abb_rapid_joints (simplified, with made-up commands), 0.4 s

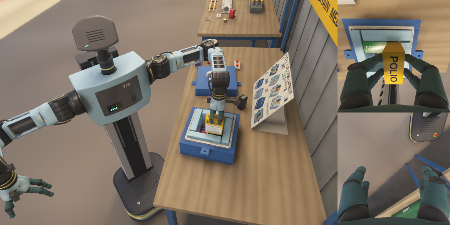R joints -62 72 82 120 93 -111 -76, 306 -466 263, 0 0 -100, 0 100 0, 112, tips 19 -66 131, 19 66 131, -19 66 131, -19 -66 131. L joints 94 86 -86 124 -85 96 -13, 373 345 226, 0 0 -100, 63 -78 0, 38, tips 19 27 131, 19 -28 131, -19 -27 131, -19 27 131. Torso joints 716. Base. Camera 900 -170 991, -64 32 -70, 53 84 -10
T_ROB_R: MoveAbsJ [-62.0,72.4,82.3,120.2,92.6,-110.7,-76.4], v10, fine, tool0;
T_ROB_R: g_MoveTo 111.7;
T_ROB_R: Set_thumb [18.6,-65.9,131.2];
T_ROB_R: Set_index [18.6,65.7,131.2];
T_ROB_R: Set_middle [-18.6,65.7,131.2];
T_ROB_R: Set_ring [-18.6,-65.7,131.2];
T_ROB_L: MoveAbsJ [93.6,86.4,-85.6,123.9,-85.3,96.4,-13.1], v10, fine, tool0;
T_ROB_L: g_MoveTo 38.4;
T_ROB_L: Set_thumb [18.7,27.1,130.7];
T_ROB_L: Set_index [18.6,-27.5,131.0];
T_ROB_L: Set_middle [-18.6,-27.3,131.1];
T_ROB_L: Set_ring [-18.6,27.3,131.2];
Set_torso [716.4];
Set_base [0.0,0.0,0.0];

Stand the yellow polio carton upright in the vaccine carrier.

T_ROB_L: MoveAbsJ [90.8,86.9,-87.4,124.4,-88.1,92.6,-13.3], v50, fine, tool0;
T_ROB_L: g_MoveTo 23.9;
T_ROB_L: Set_thumb [18.7,19.1,129.0];
T_ROB_L: Set_index [18.6,-14.5,127.9];
T_ROB_L: Set_middle [-18.6,-13.3,127.7];
T_ROB_L: Set_ring [-18.6,14.7,127.7];
Set_base [-0.1,0.2,0.0];
